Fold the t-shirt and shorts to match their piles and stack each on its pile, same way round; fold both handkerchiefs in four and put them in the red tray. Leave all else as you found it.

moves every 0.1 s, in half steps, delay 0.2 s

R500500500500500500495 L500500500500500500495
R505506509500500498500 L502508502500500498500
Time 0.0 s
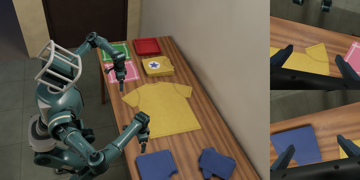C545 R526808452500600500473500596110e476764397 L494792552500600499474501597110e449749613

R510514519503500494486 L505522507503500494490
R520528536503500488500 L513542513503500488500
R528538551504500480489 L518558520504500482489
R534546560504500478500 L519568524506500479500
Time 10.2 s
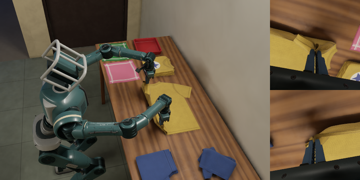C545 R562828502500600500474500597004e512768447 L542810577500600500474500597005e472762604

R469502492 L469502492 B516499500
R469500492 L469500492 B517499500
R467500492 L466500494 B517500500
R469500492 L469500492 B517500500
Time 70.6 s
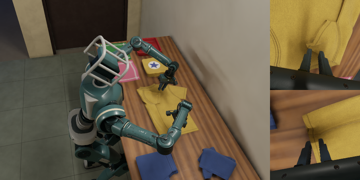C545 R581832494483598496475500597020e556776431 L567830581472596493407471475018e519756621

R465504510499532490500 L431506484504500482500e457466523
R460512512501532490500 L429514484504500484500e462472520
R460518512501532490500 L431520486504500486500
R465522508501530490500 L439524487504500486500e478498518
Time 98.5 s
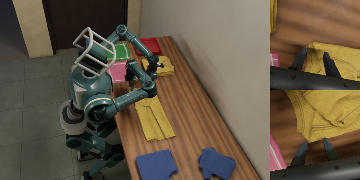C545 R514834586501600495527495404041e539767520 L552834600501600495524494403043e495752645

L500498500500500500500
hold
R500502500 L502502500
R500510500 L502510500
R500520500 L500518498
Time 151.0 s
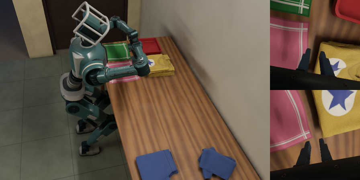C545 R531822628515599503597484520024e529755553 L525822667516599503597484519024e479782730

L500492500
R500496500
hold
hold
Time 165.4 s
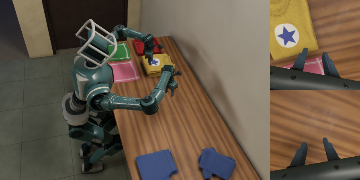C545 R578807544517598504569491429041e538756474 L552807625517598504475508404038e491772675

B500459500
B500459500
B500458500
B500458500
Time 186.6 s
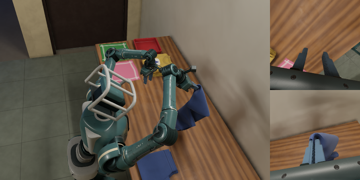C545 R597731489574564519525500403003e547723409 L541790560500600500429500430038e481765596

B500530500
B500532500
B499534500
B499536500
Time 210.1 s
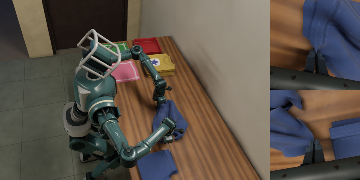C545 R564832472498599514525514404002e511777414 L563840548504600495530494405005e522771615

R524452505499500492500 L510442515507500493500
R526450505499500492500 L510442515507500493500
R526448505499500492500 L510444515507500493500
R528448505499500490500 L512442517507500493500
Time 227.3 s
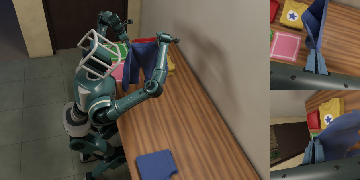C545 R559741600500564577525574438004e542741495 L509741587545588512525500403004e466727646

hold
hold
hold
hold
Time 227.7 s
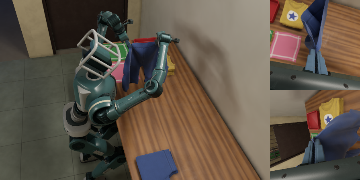C545 R559741600500564577525574438004e542741495 L509741587545588512525500403004e466727646

hold
hold
hold
hold
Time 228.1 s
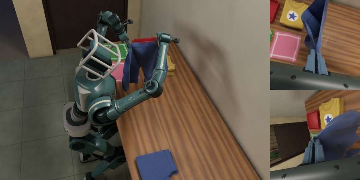C545 R559741600500564577525574438004e542741495 L509741587545588512525500403004e466727646

hold
hold
hold
hold
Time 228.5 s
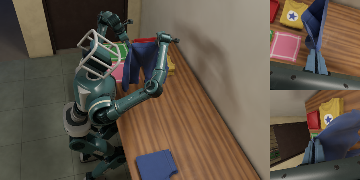C545 R559741600500564577525574438004e542741495 L509741587545588512525500403004e466727646

hold
hold
hold
hold
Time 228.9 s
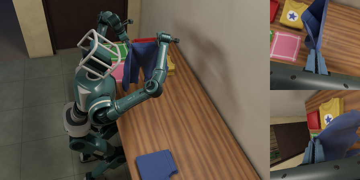C545 R559741600500564577525574438004e542741495 L509741587545588512525500403004e466727646

hold
hold
hold
hold
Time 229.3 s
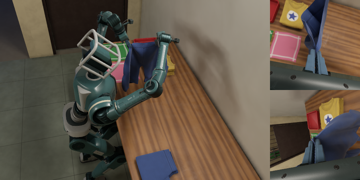C545 R559741600500564577525574438004e542741495 L509741587545588512525500403004e466727646

hold
hold
L500502500
R500510504 L500510504
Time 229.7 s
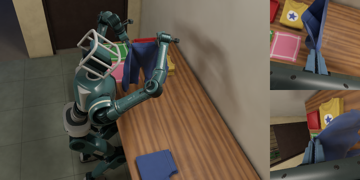C545 R559741600500564577525574438004e542741495 L509741587545588512525500403004e466727646

R497524506498500500500 L499522506498500502500
R499542506494500499500 L499542506497500506500
R502556502492500501500 L500556502497500508500
R503564488490498503500e510512485 L503564488497500510500
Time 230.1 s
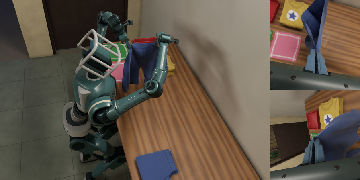C545 R558743601500565576525574437004e542742495 L509743588545589512525500403004e466728647

R507566473486498502500e511512477 L507566473495500509500
R513564453484500502500 L511566455495502511500
R517564441484500502500 L515564441493502511500e537492476
R520564432484498502500 L518562432493502511500
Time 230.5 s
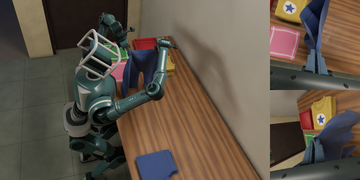C545 R559758598499572570525568431004e545745490 L510758585538592509525499403004e470732648

R520562428484498502500 L518560428493502511500
R518562432484500502500 L520560430493502511500
R517562436484500502500 L519562434493500509500
R517560439486498502500 L517560439493500507500
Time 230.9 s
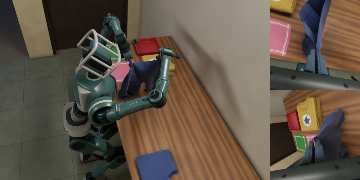C545 R563770585498578562524561424004e547749482 L513770572531595505525497403004e478730642

R517560441486498500500 L514560443493502505500
R517560441486500500500 L514560443493502505500
R514558443486500502500 L514558443493502505500
R516558443488500503500 L516558443493500505500e541508454
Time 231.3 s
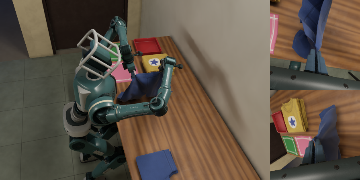C545 R566783572496584554524553419004e548754473 L517783559525597501525494403004e489730633

R516560443488500501500 L516558443493500505500e542510452
R517558441486498500500 L515558441493502505500e544514451
R515558441486498502500 L515558441493502505500e544520451
R517558441486500502500 L516556443493500505500e540524450
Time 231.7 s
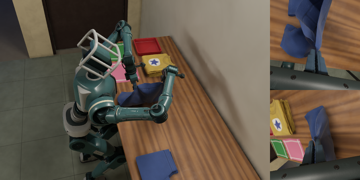C545 R569796560496589546524545414004e549759465 L520796547521598497525492403004e499732624

R516558443488500501500 L516556443493500507500e538526450
R514558443488500501500 L515558441493502507500e538530450
R515558441488500501500 L515558441493502505500
R517560441488500501500 L517560441493500505500
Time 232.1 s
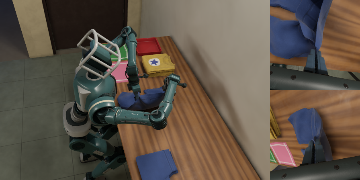C545 R572808548494593537524537410004e548763459 L523808535516598493525489404004e508737613

R517562441490500499500 L516562443493500505500
R517562441492500499500 L516562443493502505500
R517562441490500499500 L517560441493502507500
R517556441490500499500 L517556441495500508500
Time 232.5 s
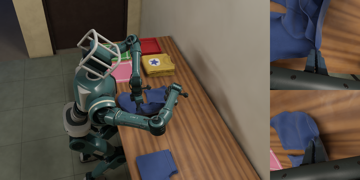C545 R576823534494596528524529407004e546769450 L527823521510599488525486404004e517747599

R514550443490500501500e490508479 L514552445495500506500
R514542445e489508477 L514542447496500504500
R513532451496500500500 L513532451496500504500
R511526459 L511524457
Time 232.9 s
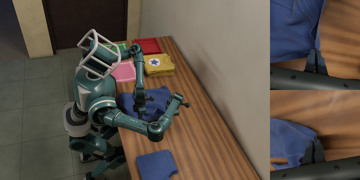C545 R579833523494597523524523406004e545772447 L530833510506599485525484404004e520754590

R510518467 L508518467
R507512477498500500500 L507512477
R504506484 L506506485
R501502492
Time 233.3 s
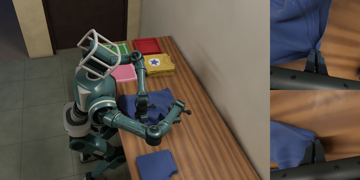C545 R581839514494598521524522405004e542774442 L532839501504599484525483405004e521760582

hold
R500500500
hold
hold
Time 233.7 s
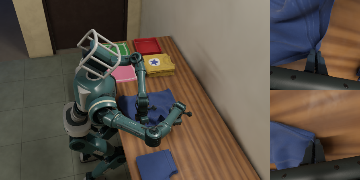C545 R582840512494598520524521405004e542775441 L533840499504599484525483405004e521762580

R500500504 L500500502 B500499500
R499500506 L499500506 B500497500
R499500510 L497500510 B500495500
R496500514 L496500514 B500493500
R496500518 L496500518 B499491500
R496500522 L496500520 B499489500
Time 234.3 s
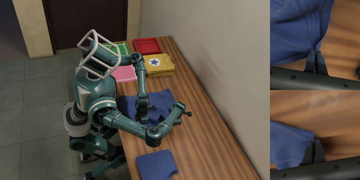C545 R582840512494598520524521405004e543775440 L532839499504599484525483405004e522761580

R495500524 L495500524 B499488500
R493500525 L495500526 B500486500
R493500527 L493500529 B500485500
R493500529 L493500529 B499484500
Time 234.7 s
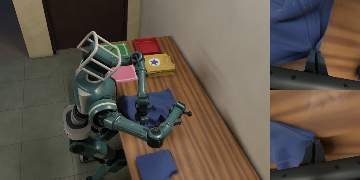C545 R582840512494598520524521405004e546775439 L532840499504599484525483405004e523759579

R494500532 L494500532 B499484500
R494500534 L492500531 B499484500
R494500534 L492500531 B499484500
R492500531 L492500531 B499484500
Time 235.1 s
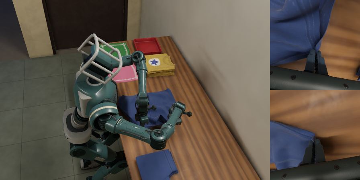C545 R582840512494598520524521405004e548774437 L532839499504599484525483405004e524758579

R493498529 L492500531 B499484500
R495500530 L495500530 B500485500
R495500528 L495500526 B500486500
R495500524 L495500524 B500488500
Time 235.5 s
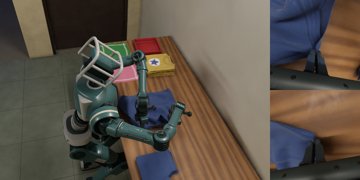C545 R581840512494598520524521405004e552774435 L532839499504599484525483405004e525756578

R496500522 L496500522 B499489500
R496500518 L496500518 B499490500
R496500514 L496500514 B499492500
R497500510 L497500510 B500495500
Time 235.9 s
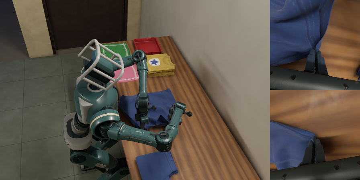C545 R582840512494598520524521405004e555774434 L533839499504599484525483405004e525755578

R497500508 L497500508 B500497500
R500500504 L500500504498500500500
hold
hold
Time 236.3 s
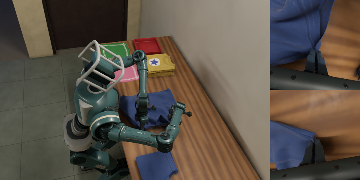C545 R582840512494598521524521405004e556774433 L532839499504599484525483405004e525755578

R501510494 L500510496504500500500
R501516490498500498516 L501518490508502501516
R503514490 L501516490
R503506494 L503508494
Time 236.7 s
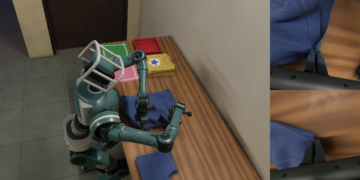C545 R582840512494598520524521405004e556775433 L533840499504599484525484405004e526755577

R503502492 L503502492
R503500488498500500500 L504500486
R506498483494500499500 L502498480
R510496481492500497500 L503496476500500500503
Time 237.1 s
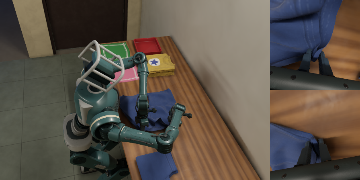C545 R582842510495598520524520405020e556775432 L533842497504599487524486404020e526757574

R510494479492500497500 L502494478
R510492481494500499504 L502492482
R512486483498500500500 L500488486498500500500
R512478485504500500507 L497480488498500500504
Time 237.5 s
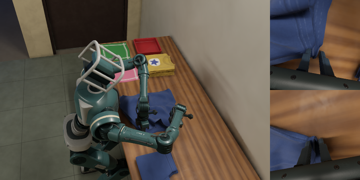C545 R584842506496599515525516404020e555774431 L534842493504599487524486404023e527757570

R511470487506500501500 L497470490496500500500
R513462489506500503500 L497462492
R513456491506500503500 L496456496498500500500
R513456493504500500503 L495456493498500500503
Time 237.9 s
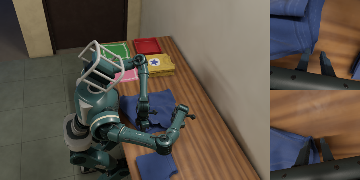C545 R586837503496599516525517405027e554773428 L533837490504599485524485404027e526756569

R511464495504500500500 L494464495
R506476497 L496476500498500500500
R504488498 L500488500
hold
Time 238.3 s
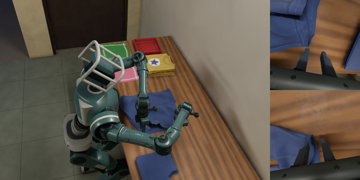C545 R589829501495598520525520405030e553771427 L532829489504599484524483404030e525752570

hold
L500500500
R500500502500500500497 L500500500500500500497
R495504506498500500500 L502504504502500500500
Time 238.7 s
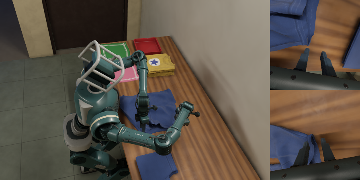C545 R590827501495598520524521405030e553770427 L532827489504598483524483405030e525751571

R491510511494500499494 L505510511504500500495
R484516520492500497500 L506518519508500501500
R479522526490500497494 L509522525510500503493
R477524526488500497500 L509524525510500503500
